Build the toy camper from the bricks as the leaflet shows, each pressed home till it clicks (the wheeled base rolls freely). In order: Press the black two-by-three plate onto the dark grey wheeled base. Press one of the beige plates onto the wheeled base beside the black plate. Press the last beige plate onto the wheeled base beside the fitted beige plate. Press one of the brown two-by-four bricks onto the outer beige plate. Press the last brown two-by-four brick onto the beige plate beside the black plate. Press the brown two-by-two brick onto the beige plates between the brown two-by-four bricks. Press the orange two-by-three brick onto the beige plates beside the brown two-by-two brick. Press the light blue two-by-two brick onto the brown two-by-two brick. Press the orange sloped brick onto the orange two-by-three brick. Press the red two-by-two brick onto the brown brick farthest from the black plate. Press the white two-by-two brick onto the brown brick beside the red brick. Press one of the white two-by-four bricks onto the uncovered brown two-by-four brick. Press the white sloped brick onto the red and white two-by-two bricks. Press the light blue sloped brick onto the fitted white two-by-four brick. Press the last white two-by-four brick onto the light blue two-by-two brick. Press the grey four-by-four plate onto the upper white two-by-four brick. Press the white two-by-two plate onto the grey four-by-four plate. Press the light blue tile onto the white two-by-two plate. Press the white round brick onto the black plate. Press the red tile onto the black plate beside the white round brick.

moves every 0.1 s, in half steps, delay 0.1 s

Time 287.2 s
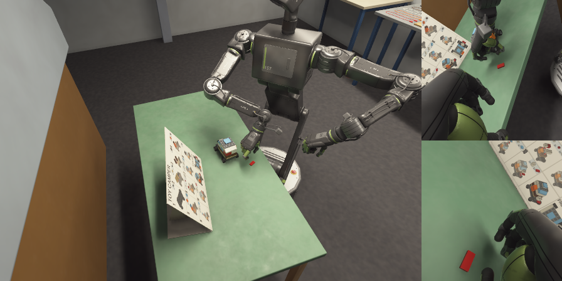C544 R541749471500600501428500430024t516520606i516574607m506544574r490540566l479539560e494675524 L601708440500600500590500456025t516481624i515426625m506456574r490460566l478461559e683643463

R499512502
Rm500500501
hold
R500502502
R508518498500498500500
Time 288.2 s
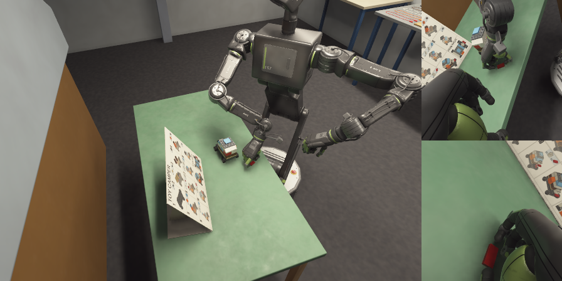C544 R543760470500600500429500430025t516519606i516575608m506544575r490540566l479539560e499682525 L601708440500600500590500456025t516481624i515426625m506456574r490460566l478461559e683643463

hold
hold
Rt501504500i501495500
hold
Ri501495500
Ri500495500
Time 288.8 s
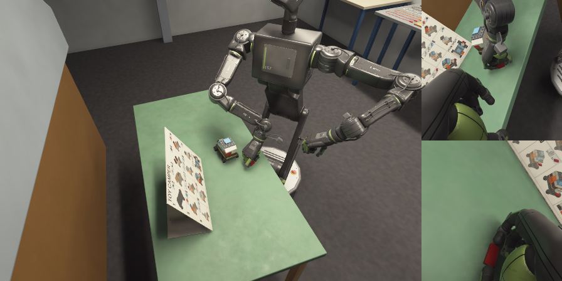C544 R543759470500600500429500430019t517523606i517570608m506544575r490540566l479539560e499682525 L601708440500600500590500456025t516481624i515426625m506456574r490460566l478461559e683643463

Rt500501500i500495500
Rt500503500i500495500
Ri500499500
Ri500498499m500500499r500501499l500500499
Rt500503499i501496498m500500497r500500498l500500498
Rt500504499i501493498r500500497l501500497
R500498502t500505498i501493497m500500497r500500497
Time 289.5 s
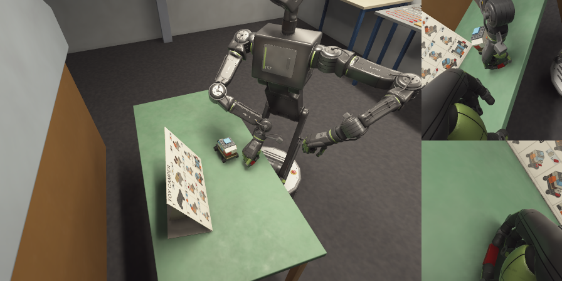C544 R543759470500600500429500430016t517525607i517567608m506544573r490540565l478539558e499682525 L601708440500600500590500456025t516481624i515426625m506456574r490460566l478461559e683643463

R500494502i501492497m500500497r500500497l501500497e502492491
R500478502t500506497m500500497r500500497
R500450502t500507497i501491496m500500497r500500497l500500498
R497424505i502490496m500500497r500500497l500501498
R492404510500502500500e471454493
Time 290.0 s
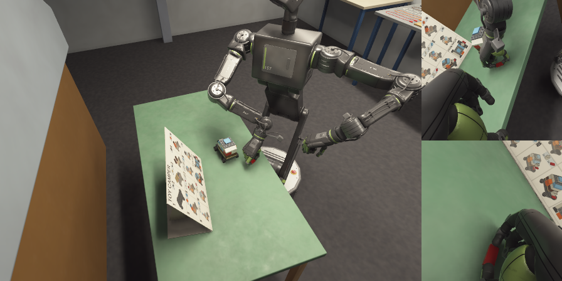C544 R543750470500600500429500430015t517525607i517567608m506544567r491540560l479539554e496677523 L601708440500600500590500456025t516481624i515426625m506456574r490460566l478461559e683643463

R482400519500504500500m500500497r500501498l500501498e466450496 L486500510500504500500
R472410527500506500500e461456508 L460504520500508502500
R460426539500508500500e455466519 L430508534503516503500
R450440547500512498500t500508497m500501498r499501499l500501499e450470531 L404510546503522505500
R438456558500516498500 L392514553504524507500
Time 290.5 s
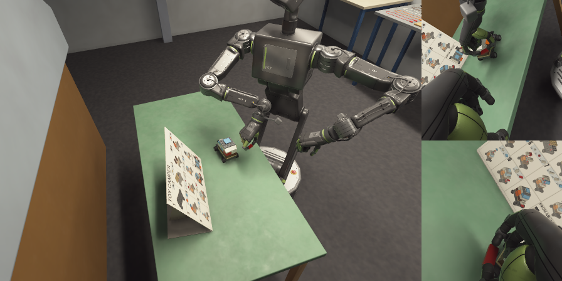C544 R536729477500600499425500434015t517525607i518567608m506544564r491541558l479541552e484666527 L590709445498600502585503448025t516481624i515426625m506456574r490460566l478461559e674645455

R426468567498518499500 L388512554504524507500
R418482576498518499500r500501499e437486577 L388514554504524507500
R411492581498520499500e436484592 L390514554504526507500e392524461
R415504581498520499500e445488596 L390514554504526507500e386524472
R425518572500518498500e459494592 L387512552506524507500e380528480
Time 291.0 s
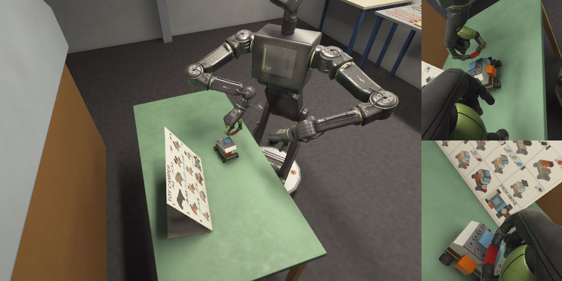C544 R512724498502600496414500449016t517525607i518566608m506545563r490542556l478541551e467662550 L555714460493599508568511428025t516481624i515426625m506456574r490460566l478461559e645652443

R441532555500514498500e473502575 L389514552506524507500e375530493
R458544539500510500500 L389514552506524507500e375534504
R473552525500506500500 L391514551505524505500e374534516
R483562516500504500500 L393514551505524505500e369528528
R492566510 L406510546505522505500
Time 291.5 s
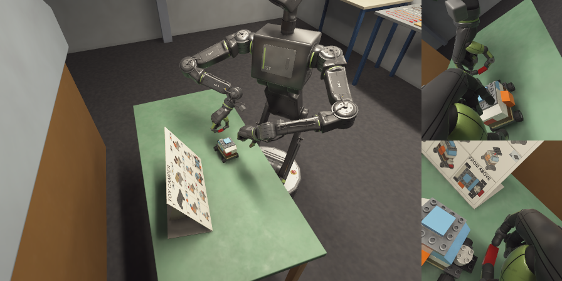C544 R501735507503600496410501457016t517525607i518566608m506545563r490542556l478541551e464665563 L527718473492598515551517416025t516481624i515426625m506456574r490460566l478461559e610660446

R499560504 L430508534503516503500
R502542501 L460504520501510504500
R504516499
R504500499 L502498501
hold
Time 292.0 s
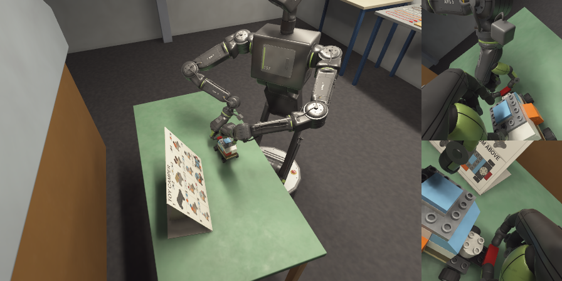C544 R500746508503600496410501457016t517525607i518566608m506545563r490542556l478541551e465670564 L514720479491598519541521411025t516481624i515426625m506456574r490460566l478461559e598663451

hold
hold
hold
hold
R504496499
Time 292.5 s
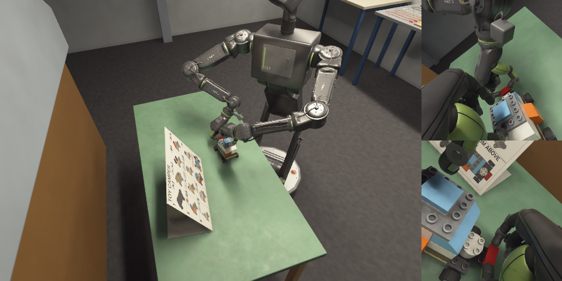C544 R500746508503600496410501457016t517525607i518566608m506545563r490542556l478541551e465670564 L514720479491598519541521411025t516481624i515426625m506456574r490460566l478461559e598663451

hold
hold
hold
L498516500
L496532499
L498532500
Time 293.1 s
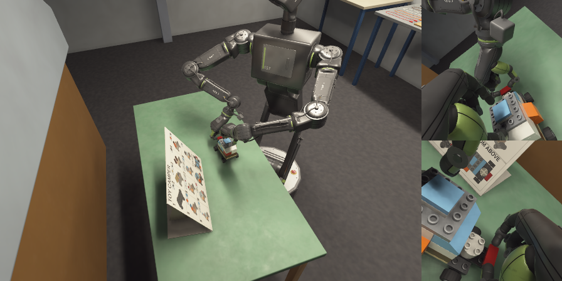C544 R501746508503600496410501457016t517525607i518566608m506545563r490542556l478541551e465670564 L513723479491598519541521411025t516481624i515426625m506456574r490460566l478461559e597666452

L502520500
L502510501
hold
hold
hold
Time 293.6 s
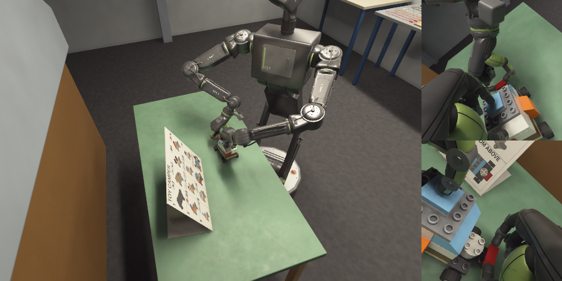C544 R501746508503600496410501457016t517525607i518566608m506545563r490542556l478541551e465670564 L513727479491598519541521411025t516481624i515426625m506456574r490460566l478461559e596667453

hold
hold
L504496501
Rt501508496r500501499
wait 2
L504500501
L504502501
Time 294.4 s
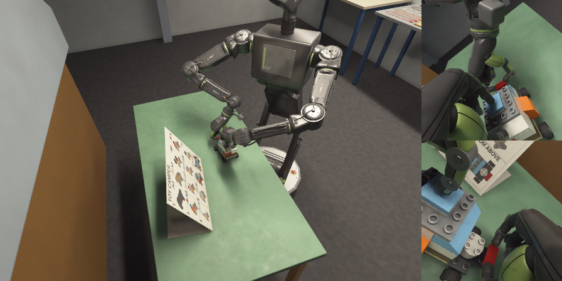C544 R501746508503600496410501457016t518525607i518566608m506545563r490543556l478541551e465670564 L513727479491598519541521411025t516481624i515426625m506456574r490460566l478461559e596667453

hold
hold
Li499500501
hold
L502500500
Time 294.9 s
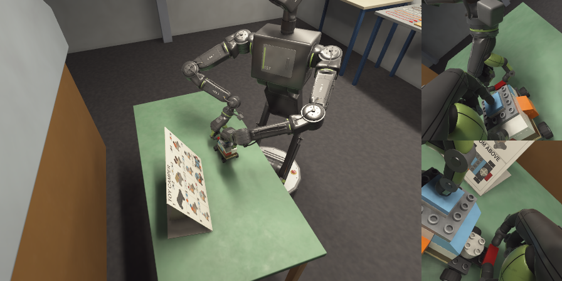C544 R501746508503600496410501457016t518525607i518566608m506545563r490543556l478541551e465670564 L513727479491598519541521411026t516481624i515424626m506456574r490460566l478461559e597668453

L502502500i500501500
hold
Li500502500
hold
Li500503500
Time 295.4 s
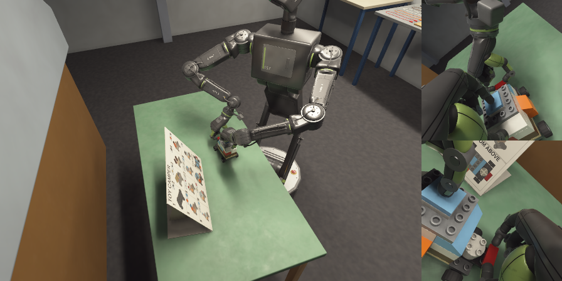C544 R501746508503600496410501457016t518525607i518566608m506545563r490543556l478541551e465670564 L513727479491598519541521411026t516481624i515424626m506456574r490460566l478461559e596668453

R502498500498500500500 Li500503499
R502502500491500496500
R500508498483496490500
R500508498484496492500 Li500502500
R502506500
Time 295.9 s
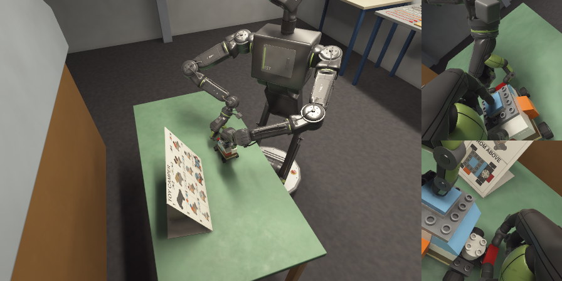C544 R500748507508599486410501456016t518525607i518566608m506545563r490543556l478541551e464670569 L513727479491598519541521411025t516481624i515426625m506456574r490460566l478461559e596668453

R504504499e499498496
R503504497e500498492 Li500501500
R502502500
L502502501
hold
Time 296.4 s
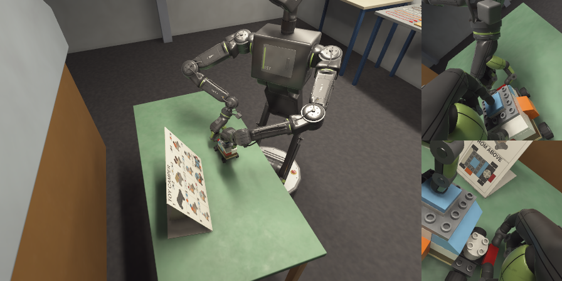C544 R501749507508599486410501456016t518525607i518567608m506545563r490543556l478541551e465670568 L513727479491598519541521411025t516481624i515426625m506456574r490460566l478461559e596668453

hold
Li500500501
hold
hold
hold
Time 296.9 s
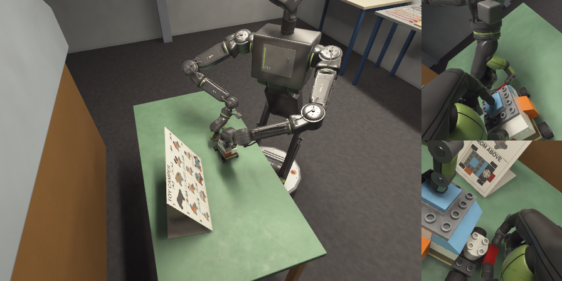C544 R501749507508599486410501456016t518525607i518567608m506545563r490543556l478541551e465670568 L513727479491598519541521411025t516481624i515426626m506456574r490460566l478461559e596668453

R502496500508500500500
R501492498514500499500t499508496i501491497
R503494497
R505496497 Li500501499
R503498497
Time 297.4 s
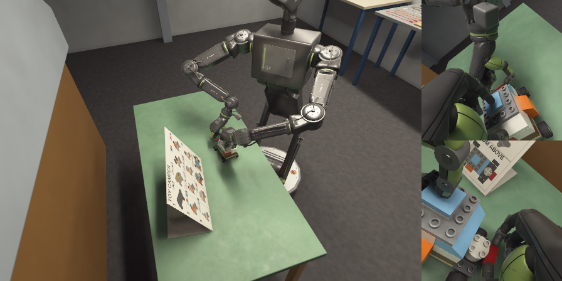C544 R501748506508599492410504456016t518525607i517567609m506545563r490543556l478541551e465669566 L513727479491598519541521411026t516481624i515425626m506456574r490460566l478461559e596668453

R502500500
R502502500
R502504500
hold
hold
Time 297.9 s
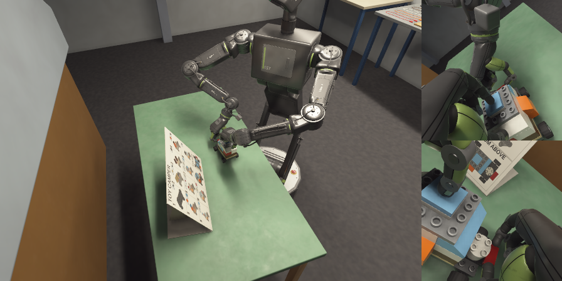C544 R501749506508599492410504456016t517525607i517567609m506545563r490543556l478541551e465670566 L513727479491598519541521411026t516481624i515425625m506456574r490460566l478461559e596668453

hold
R502506501502500500500t500511495i503486493
R500510502503500497500t500513494i503484491 Li499501500
R500512500
R500512502501500498500t500514494i502484493
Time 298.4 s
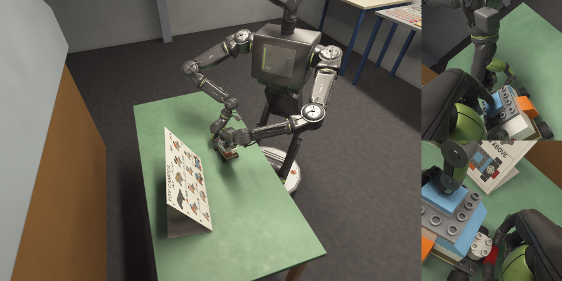C544 R501750506509599493411505456016t517524607i518566607m506545563r490543556l478541551e465670566 L513727479491598519541521411025t516481624i515425625m506456574r490460566l478461559e596668453

R502510501501500498500t500515493i502485494 Li500501501
hold
R503504503
R501500504500500502500
Li501500500
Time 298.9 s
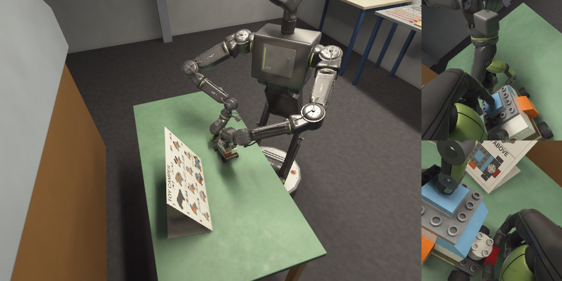C544 R501750506510599493411506455016t517525607i517567608m506545563r490543556l478541551e465670566 L513727479491598519541521411025t516481624i515425626m506457574r490460566l478461559e596668453

R502500501
hold
hold
Rt500508497i501492497 L502476501498500499500e498478492
R502498501t500500499i500499500 L502448501495500497500i499500500
R502496501t500498500i500502500 L500416502484500494500
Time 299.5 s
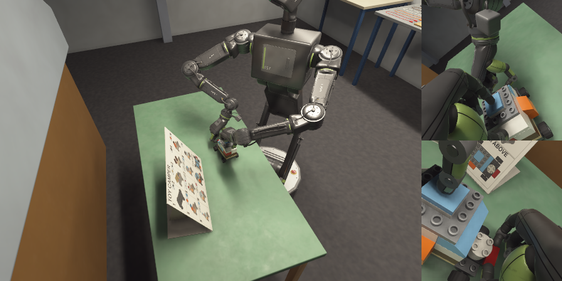C544 R501750506510599493411505455016t517525607i517567608m506545563r490543556l478541551e465670566 L513724479491598518541520411025t516481624i516425626m506456574r490460566l478461559e597664451

R502492501t499495500i499504500 L501406506474500488500
R501474504t499490501i499512499m500499503r500499502l500499502e494482499 L501416506477500489500e483420490
R496452507500496502500t499487510i498520513m500500506r500497503l500499504 L501440506484500492500
R477436516503482505500t499486515i498518516m500500506r500498506l500499503 L502468501491500496500
R460428528506466507500t499490513m500500506r500499504l501499505
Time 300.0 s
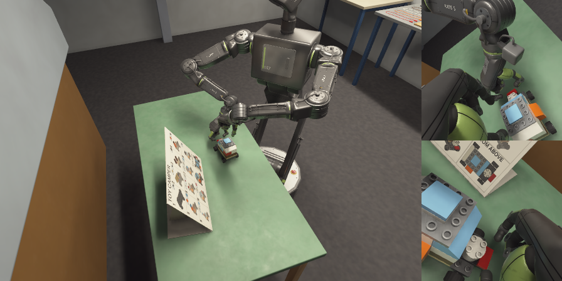C544 R498741508508600495413504450042t516509617i515588621m506544568r490540560l478540555e462664569 L513704479500600500542500409026t516481624i515425626m506456574r490460566l478461559e594647449

R447428538507458511500i500501503m500499505 L502498501500500500500
R444434542505458511500t500499502m500499504r500500502l501499503
R457450533502464510500r500500502l500500502
R473464523502474508500t500499500r500500502
R486480512r500500502l500500501
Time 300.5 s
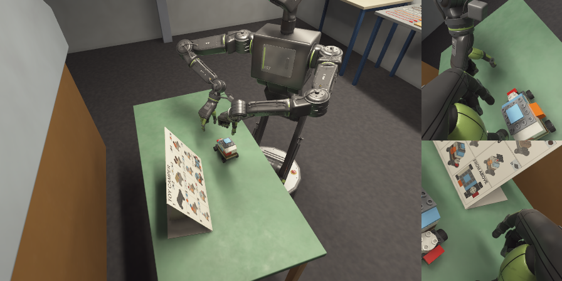C544 R486727516501600500433500425046t515505624i515589624m506543574r490540564l479539559e459649594 L513704480500600500542500409026t516481624i515425626m506456574r490460566l478461559e594647449

Rr500500502
R502498500500500500500
hold
hold
hold
